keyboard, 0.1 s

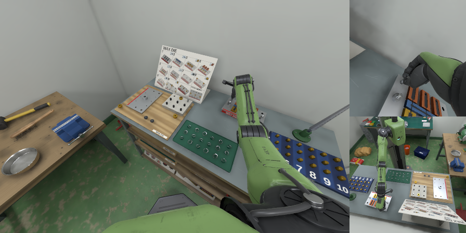R 395 516 609, 6 99 8, 58 -10 81, 1, tips 15 39 124, 24 53 125, 6 57 125, -10 42 56. Base. Camera 586, 0 77 64, 100 0 0

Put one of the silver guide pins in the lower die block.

> f2 x1
